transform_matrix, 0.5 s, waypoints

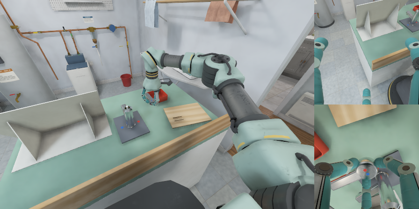R 615 -243 138, 0 0 -100, -56 83 0, 35, tips 0 -25 145, 22 12 146, -23 13 146. L 211 501 331, 82 -26 -51, -4 -92 40, 142, tips 0 82 147, 71 -41 147, -71 -41 147. Base. Head -25 39. Camera 103 -35 555, 71 -33 -63, -42 -91 0
right matrix: -0.830 -0.558 0.003 0.615 -0.558 0.830 -0.003 -0.243 0.000 -0.004 -1.000 0.138; gripper: 0.035; thumb: 0.000 -0.025 0.145; index: 0.022 0.012 0.146; middle: -0.023 0.013 0.146
left matrix: 0.565 -0.039 0.824 0.211 0.308 -0.916 -0.255 0.501 0.765 0.398 -0.506 0.331; gripper: 0.142; thumb: 0.000 0.082 0.147; index: 0.071 -0.041 0.147; middle: -0.071 -0.041 0.147
base: 0.000 0.000 0.000
head: -0.430 0.673

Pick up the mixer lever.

right matrix: -0.834 -0.552 0.001 0.614 -0.552 0.834 -0.003 -0.139 0.001 -0.003 -1.000 0.220; gripper: 0.020; thumb: 0.000 -0.001 0.133; index: -0.011 -0.006 0.124; middle: 0.010 -0.006 0.124
left matrix: 0.564 -0.040 0.824 0.212 0.308 -0.917 -0.255 0.501 0.766 0.398 -0.505 0.330
